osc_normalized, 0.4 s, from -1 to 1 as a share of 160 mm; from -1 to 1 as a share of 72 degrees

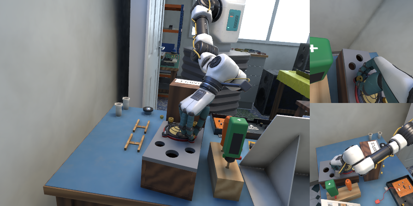R 539 -575 138, 0 0 -100, 12 -99 0, 9, tips 14 36 123, 23 60 125, 6 59 125, -10 41 58, -22 40 52. Base. Camera 987 -962 456, -82 45 -36, 46 89 7

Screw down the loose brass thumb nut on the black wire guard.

[-0.003, 0.001, 0.002, 0.002, -0.002, -0.021, 1.00, -0.002, -0.020, 0.007, 0.002, 0.011, 0.003, 0.001, 0.013, 0.004, 0.001, 0.009, -0.009, 0.000, 0.000, 0.000, 0.000, 0.000, 0.000]
